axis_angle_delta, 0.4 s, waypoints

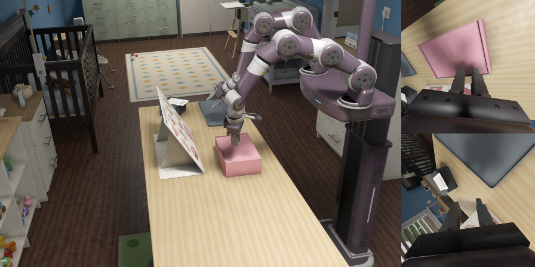R 517 -371 140, 56 -44 -70, -42 57 -70, 37. L 510 82 152, -8 -29 -95, 47 83 -29, 19. Base. Camera 878 1503 961, -14 -87 -47, -98 17 -4

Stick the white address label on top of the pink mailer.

right position: 5.4 -8.6 -0.4; rotation: -0.74 -0.20 0.64 10.4
left position: -0.4 1.5 0.5; rotation: -0.20 0.22 0.95 17.0; gripper: 0.7
base: 0.0 0.0 0.0
